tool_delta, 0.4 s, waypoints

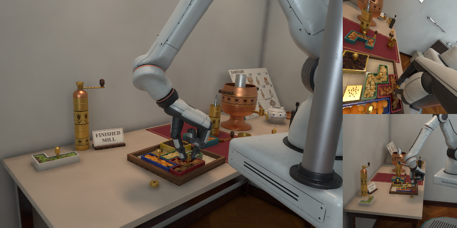R 69 337 813, 1 100 4, 96 -2 26, 2, tips 22 50 176, 23 81 179, 10 64 89, -15 61 80, -31 56 75. Camera 407, 1 25 97, 100 -4 0

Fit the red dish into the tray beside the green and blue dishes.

R501499482500500499504t500497500i499503500m500499500r500500500l501501500
